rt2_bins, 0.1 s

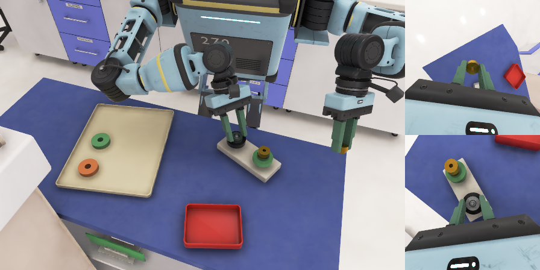R 443 71 65, 41 34 -85, 64 -77 1, 32. L 496 314 140, 47 7 -88, 63 -72 28, 27. Base. Camera 1022 109 697, -65 -15 -74, -21 98 -1

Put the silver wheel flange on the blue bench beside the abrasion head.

0 128 128 128 128 128 128 195 128 128 128 128 128 128 206 128 128 128
